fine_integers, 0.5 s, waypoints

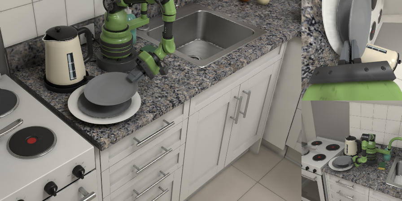R 235 -119 80, -16 -84 -52, -10 -51 85, 5. Camera 1154 -957 886, -57 58 -59, 70 72 3
23521,-11925,7986,21126,-2008,-1113,506

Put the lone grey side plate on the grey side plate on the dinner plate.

23559,-15038,5186,21003,-2246,-1254,0
